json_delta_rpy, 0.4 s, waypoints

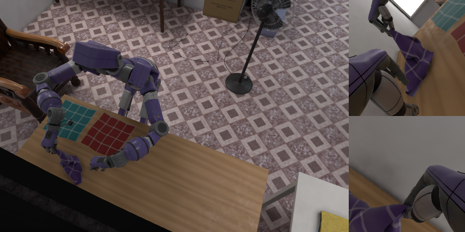R 665 -63 963, 29 4 -96, 95 13 29, 0, tips 8 43 123, 17 47 124, 6 45 63, -10 43 56. L 628 182 906, 30 -19 -93, -18 95 -25, 25, tips 15 -19 124, 15 -75 126, 7 -43 74, -10 -40 66. Base. Camera 826 741 2184, -47 -22 -86, -44 90 1

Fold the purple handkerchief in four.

{"right": {"position": {"x": -22.5, "y": 21.4, "z": 48.1}, "rotation": {"roll": 1.2, "pitch": -8.8, "yaw": 2.7}, "thumb": {"thumb_x": 9.8, "thumb_y": 28.9, "thumb_z": -12.3}, "index": {"index_x": 5.0, "index_y": -26.1, "index_z": -15.0}, "middle": {"middle_x": 0.0, "middle_y": -0.5, "middle_z": 0.4}, "ring": {"ring_x": 0.0, "ring_y": -0.5, "ring_z": 0.1}}, "left": {"position": {"x": -0.1, "y": -0.1, "z": 0.2}, "thumb": {"thumb_x": 0.2, "thumb_y": -0.2, "thumb_z": 0.0}, "middle": {"middle_x": 0.0, "middle_y": -0.1, "middle_z": -0.6}, "ring": {"ring_x": 0.0, "ring_y": 0.0, "ring_z": 0.1}}}
